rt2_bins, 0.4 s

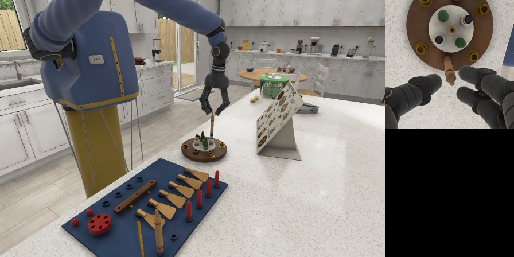R 692 218 184, -7 -3 -100, -96 -26 7, 20, tips 0 -22 177, 15 21 178, -15 20 178. Base. Camera 1274 -556 530, -62 67 -42, 73 68 0

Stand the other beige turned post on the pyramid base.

0 158 67 151 128 127 120 216 128 127 128 128 128 128 128 129 128 128 128 128
